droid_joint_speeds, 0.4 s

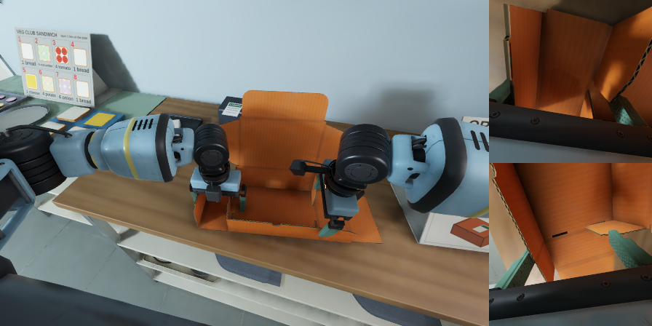R joints 113 33 -96 111 78 -81 -16, 470 -109 73, 17 2 -99, 98 10 17, 109. L joints 101 36 -91 105 79 -84 74, 467 145 14, 0 -1 -100, 9 -100 1, 109. Torso joints 438. Base. Camera 171 17 492, 69 14 -71, 20 -98 0

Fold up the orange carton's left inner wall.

[-0.06, 0.00, -0.04, 0.00, -0.08, 0.04, 0.01, 0.00, -0.01, 0.10, 0.06, 0.08, 0.02, 0.08, -0.02, 0.00, -0.001, 0.000, 0.000, 0.000]
